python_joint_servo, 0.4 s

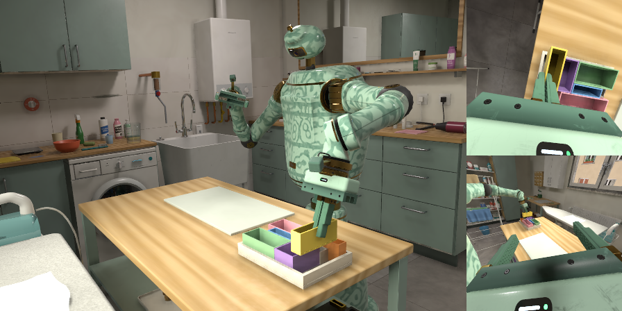R joints 31 34 -5 142 -111 71 -46, 374 -85 350, 30 95 -7, 92 -27 30, 110. L joints 93 86 -97 62 -102 71 -25, 426 719 109, 32 11 -94, 34 -94 1, 2. Torso joints 339. Base. Camera 796 1390 425, -27 -94 -19, -96 28 -5
right.servo_j([0.546, 0.599, -0.088, 2.476, -1.934, 1.234, -0.809])
right.gripper.move(0.110)
left.servo_j([1.624, 1.502, -1.698, 1.078, -1.784, 1.239, -0.439])
left.gripper.move(0.002)
torso.move(0.339)
base.move(0.000, 0.000, 0.000)

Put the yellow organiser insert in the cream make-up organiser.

left.servo_j([1.607, 1.504, -1.704, 1.074, -1.761, 1.215, -0.442])
left.gripper.move(0.000)
